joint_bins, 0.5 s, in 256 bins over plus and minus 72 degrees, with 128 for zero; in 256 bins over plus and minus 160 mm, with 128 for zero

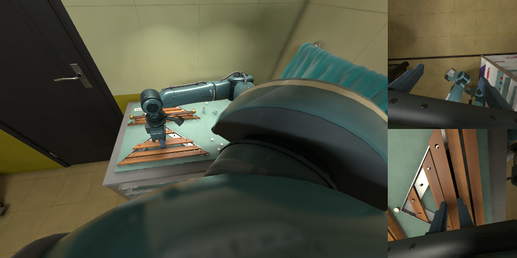R joints 58 57 -70 118 72 -91 10, 388 -234 52, 0 0 -100, -73 68 0, 20. L joints 98 97 -78 121 -81 107 -123, 302 435 238, 1 0 -100, 52 -85 0, 110. Torso joints 264. Base. Head -51 48. Camera 79 -61 502, 42 -52 -75, -78 -63 0

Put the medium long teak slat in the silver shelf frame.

127 128 127 127 127 129 128 0 128 128 128 128 128 128 128 255 128 128 128 128 128 128
